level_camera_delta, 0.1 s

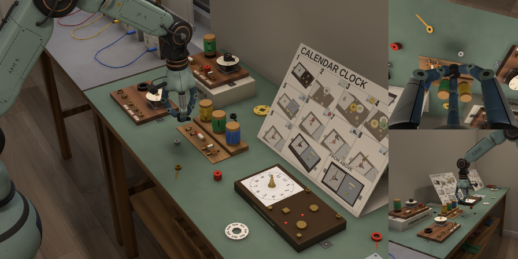R -88 865 1373, 1 100 -1, -18 1 98, 20, tips 0 -16 146, 17 10 146, -15 9 146. Camera 979, -3 56 83, 100 6 0

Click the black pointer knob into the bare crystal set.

R478501556501510500485t500515492i481489489m518489489
